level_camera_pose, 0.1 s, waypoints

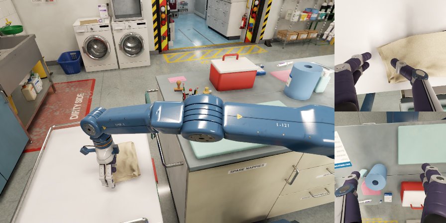R 741 254 855, 0 100 0, -98 0 -21, 126, tips 0 -75 146, 12 74 147, -12 74 147. L -218 597 443, 1 100 -1, 1 1 100, 43, tips 0 9 146, 12 -48 147, -12 -54 147. Camera 676, -2 59 80, 100 3 0
R685564464500600500402500479126t500500500i500500500m500500500 L445649361501600499501501600043t500500500i500500500m500500500

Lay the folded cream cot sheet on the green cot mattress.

R685563464500600500402500479126 L447650361501600499491501600043m500502499
